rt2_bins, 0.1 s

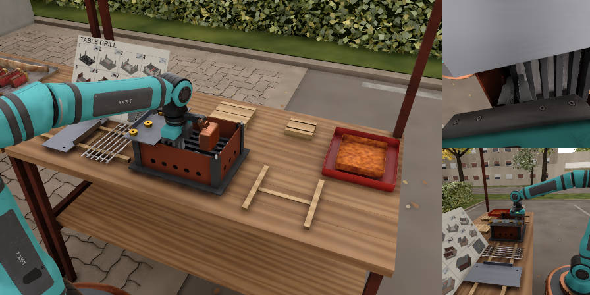R 547 -2 78, 0 0 -100, 96 27 0, 11. Base. Camera -106 -711 796, 62 52 -59, 64 -77 0

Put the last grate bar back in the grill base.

0 128 128 128 128 128 128 205 128 128 128
